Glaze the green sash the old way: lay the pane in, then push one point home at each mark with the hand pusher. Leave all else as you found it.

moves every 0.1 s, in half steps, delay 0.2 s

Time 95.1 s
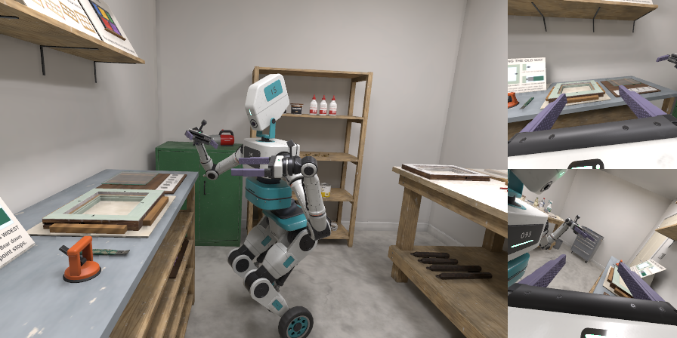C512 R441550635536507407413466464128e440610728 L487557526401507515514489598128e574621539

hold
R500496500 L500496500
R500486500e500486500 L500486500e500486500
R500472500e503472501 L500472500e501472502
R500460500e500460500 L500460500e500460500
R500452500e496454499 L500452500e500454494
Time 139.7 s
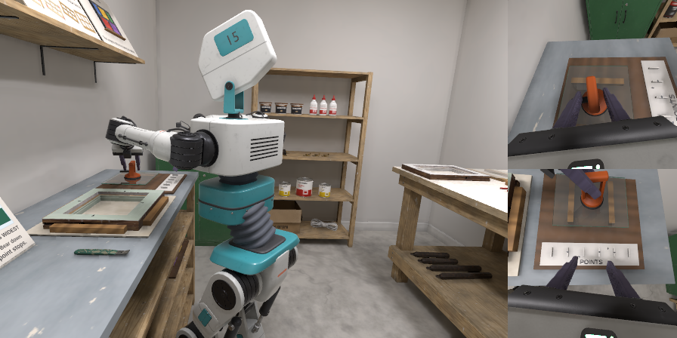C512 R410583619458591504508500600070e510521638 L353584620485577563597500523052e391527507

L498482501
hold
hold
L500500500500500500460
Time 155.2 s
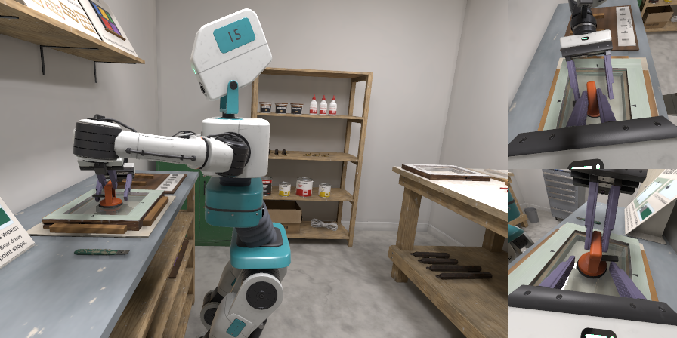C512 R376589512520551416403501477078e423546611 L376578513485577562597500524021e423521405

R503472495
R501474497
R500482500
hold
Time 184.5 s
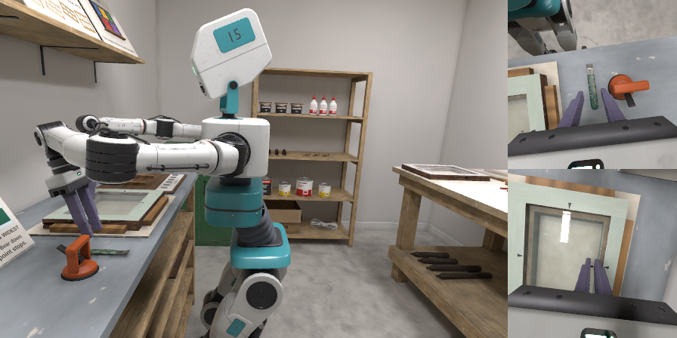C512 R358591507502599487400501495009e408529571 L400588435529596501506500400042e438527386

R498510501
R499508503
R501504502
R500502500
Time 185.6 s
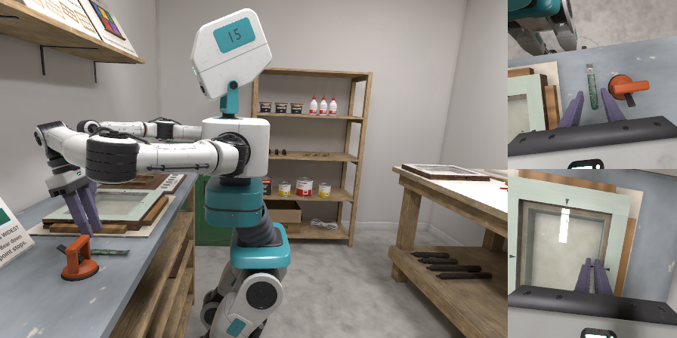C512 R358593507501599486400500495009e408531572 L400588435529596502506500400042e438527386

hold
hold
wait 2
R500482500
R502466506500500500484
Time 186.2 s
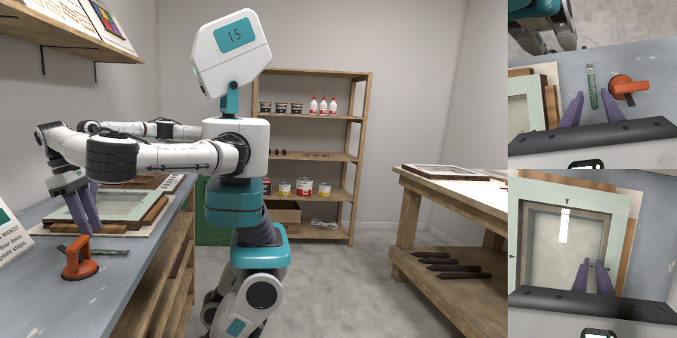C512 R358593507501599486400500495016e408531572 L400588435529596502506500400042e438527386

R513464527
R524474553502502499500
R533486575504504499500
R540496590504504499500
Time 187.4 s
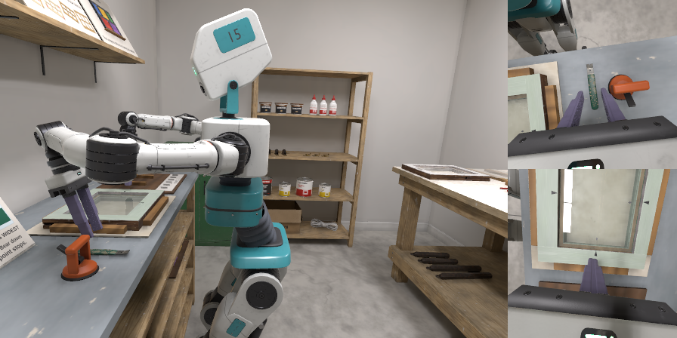C512 R379587555500600491400500502000e427527618 L400588435529596502506500400042e438527386

R541500594504504499500
R541500594504504499500
R541502594504504499500
R541502594506504498500
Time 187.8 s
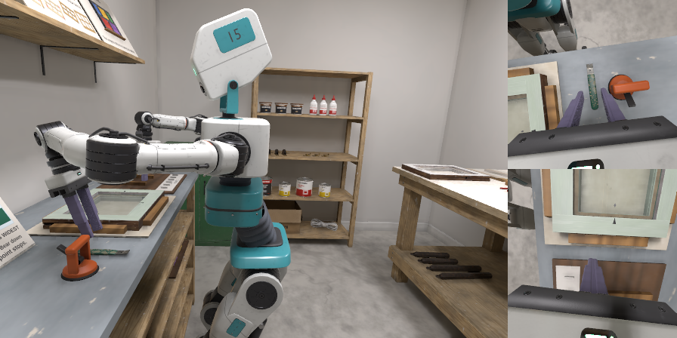C512 R388587576499600494400500505000e442529631 L400588435529596502506500400042e438527386

R541502594
R541502594504504499500
R541502594504504499500
R540502590506504498500
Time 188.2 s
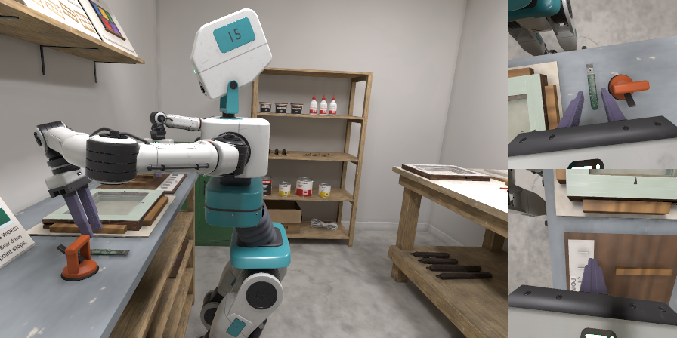C512 R397587597500600497400500508000e459531640 L400588435529596502506500400042e438527386

R532516574
R523532551504502499500
R511540528
R504538507500500500510
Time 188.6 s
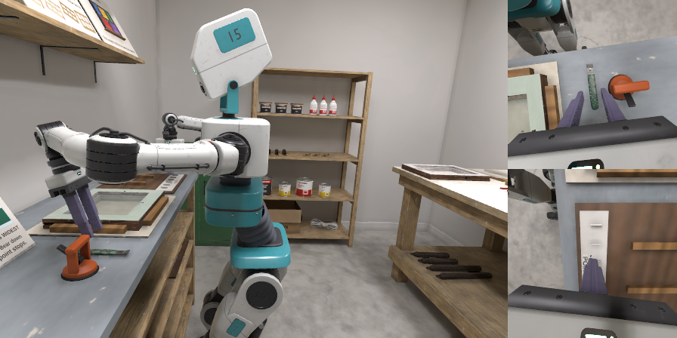C512 R404591613500600500401500510000e472533643 L400588435529596502506500400042e438527386

R500524500
hold
hold
hold
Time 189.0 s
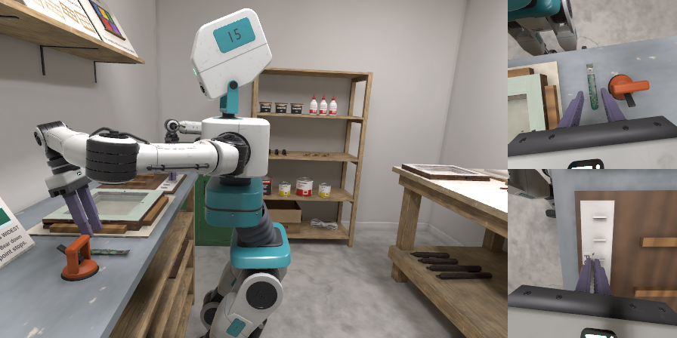C512 R405596614500600499400500510010e474533644 L400588435529596502506500400042e438527386

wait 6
R498502488502496499500
R498504475502492499500
R499506471500490500500
R499508477500492500500
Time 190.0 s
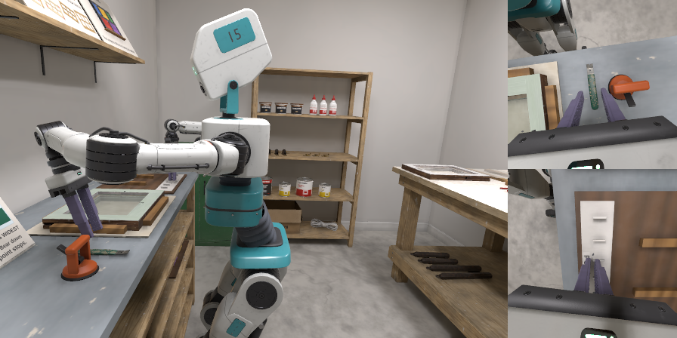C512 R404596612500600500400500508010e472533643 L400588435529596501506500400042e438527386

R498510488500496500500
R499510496500498500500
R499508498
R500506500
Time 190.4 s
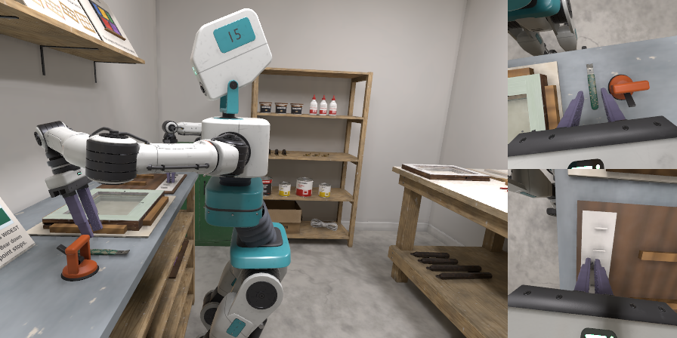C512 R404598608500600500400500503010e470534643 L400588435529596501506500400042e438527386

R500506500
R500508500
hold
R500508500
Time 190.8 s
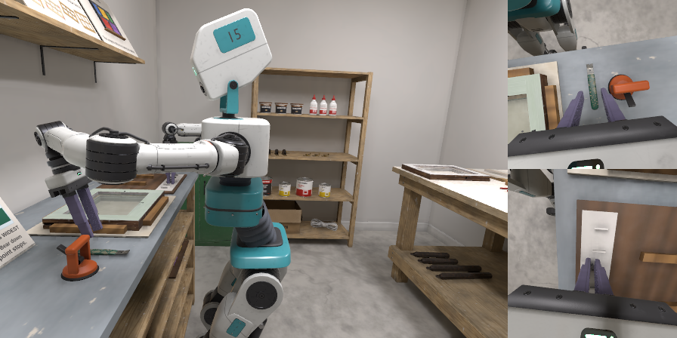C512 R404599608500600500400500503010e470534643 L400588435529596502506500400042e438527386

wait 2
R500502500
R502498499
R502502499
R500506500
R501508502
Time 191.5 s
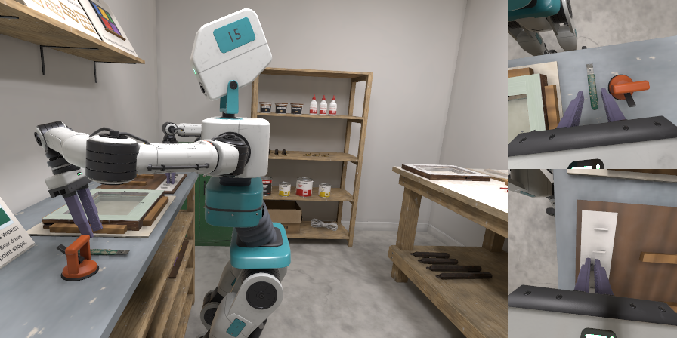C512 R404599608500600500400500503010e470534643 L400588435529596501506500400042e438527386

hold
hold
R501508502500500500497
hold
hold
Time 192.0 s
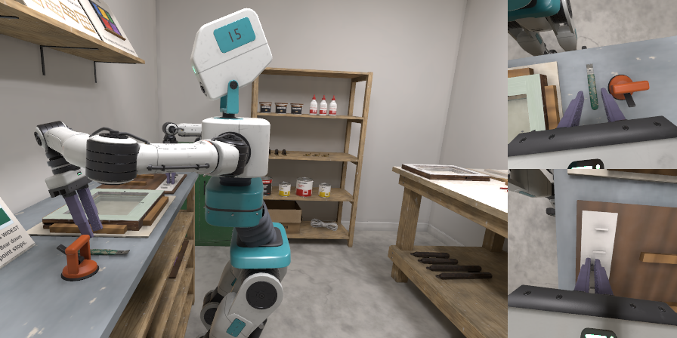C512 R404599608500600500400500503010e471534643 L400588435529596502506500400042e438527386

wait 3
R501506502
R501502502
R501500502
R500496500
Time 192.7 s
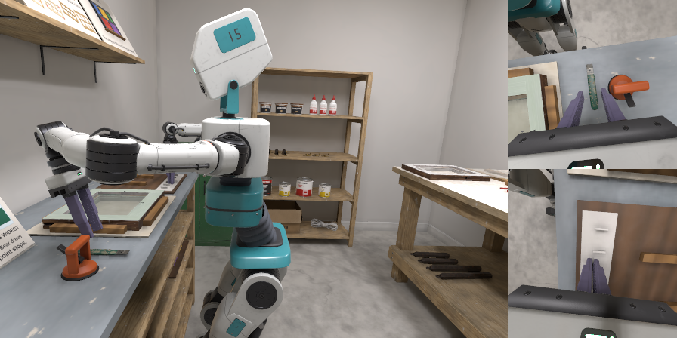C512 R404599608500600500400500503004e471534643 L400588435529596502506500400042e438527386

R500488500
R500482500
R500486500
R500492500
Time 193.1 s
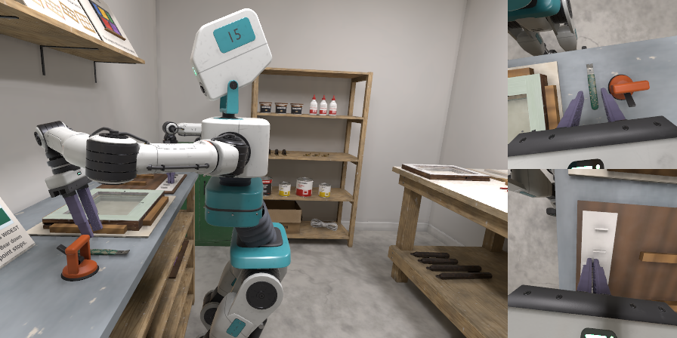C512 R404598608500600500400500503004e471534643 L400588435529596502506500400042e438527386

R500498500
hold
hold
R499500523500500500495
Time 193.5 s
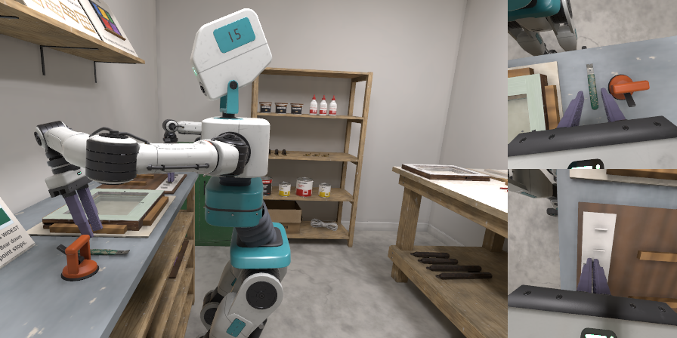C512 R404596608500600500400500503004e471533643 L400588435529596502506500400042e438527386

R499500542
R502500531
R501500510
hold
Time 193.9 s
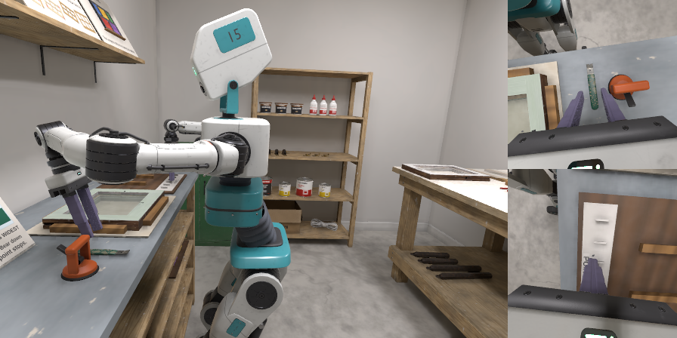C512 R404596614500600500400500503000e473534643 L400588435529596501506500400042e438527386

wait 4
R500500500500500500510
hold
hold
hold
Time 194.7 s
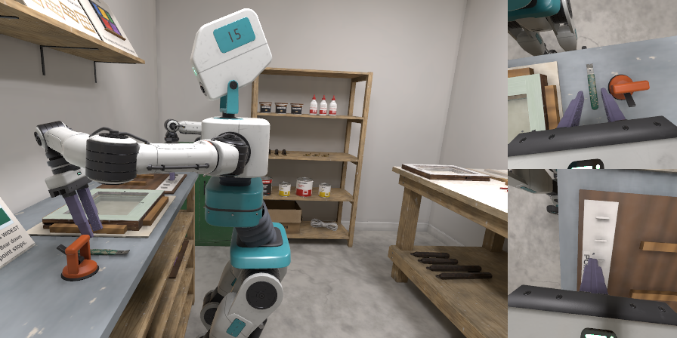C512 R404596614500600500400500503000e473534643 L400588435529596502506500400042e438527386

hold
hold
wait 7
R498502488500516500500
R496504476500530500500
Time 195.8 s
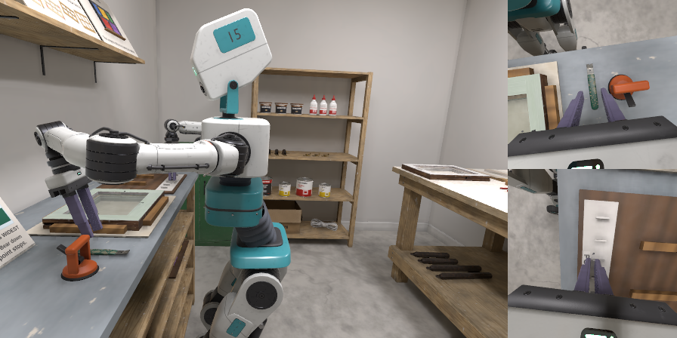C512 R404596614500600500400500503010e473534643 L400588435529596502506500400042e438527386

R494506470500534500500
R495506472500534500500
R498508482500522500500
R499512492500508500500
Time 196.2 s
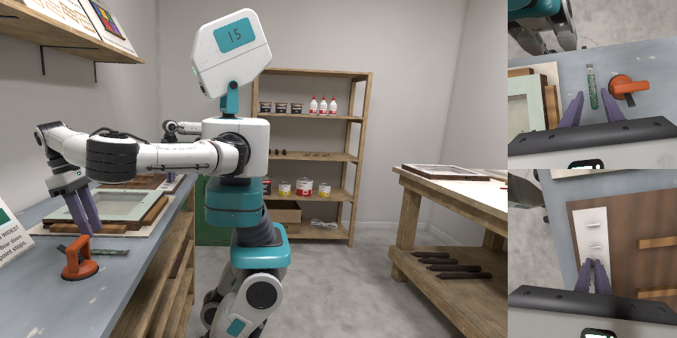C512 R403597608500600500404500527010e470534643 L400588435529596501506500400042e438527386

R501510497
R500506500
R500508500
R500510500e500494500 Le502500499
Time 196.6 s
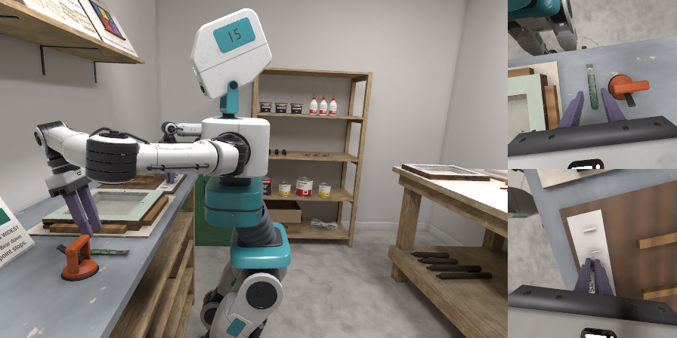C512 R404599607500600501405500531010e470534643 L400588435529596501506500400042e438527386

hold
hold
hold
hold
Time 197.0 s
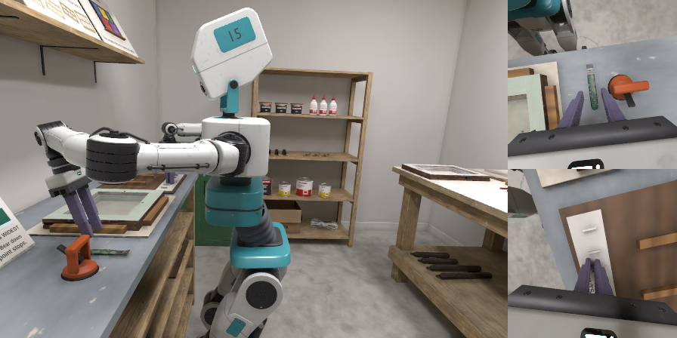C512 R403599607500600500405500531010e470533643 L400588435529596502506500400042e438527386

R500508500500500500497
hold
hold
hold
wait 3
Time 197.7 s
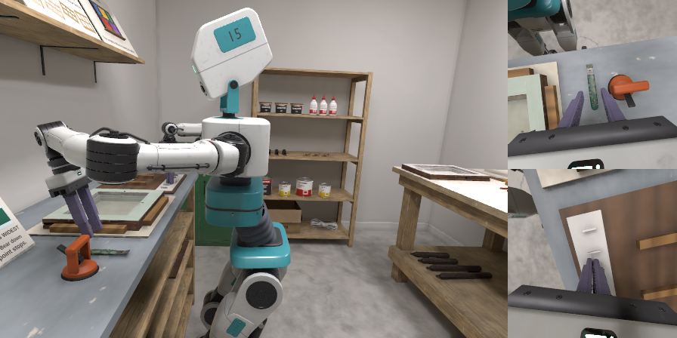C512 R403599607500600500405500531004e470533643 L400588435529596502506500400042e438527386

hold
R501506502
R501502502
R501498502
R501494502
R500488500
R499484498
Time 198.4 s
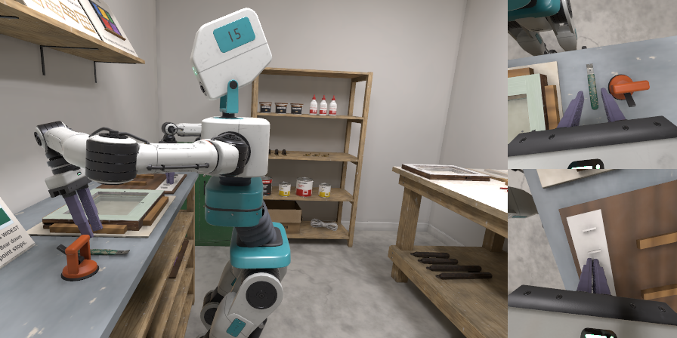C512 R404599607500600500405500531004e470533643 L400588435529596501506500400042e438527386

R500486500
hold
R500498500
hold
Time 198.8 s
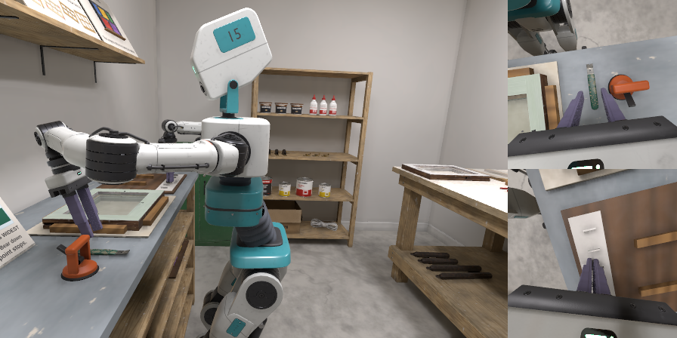C512 R404596607500600500405500531004e470533643 L400588435529596502506500400042e438527386

hold
R508500525499500498495
R514500544
R512502532
hold
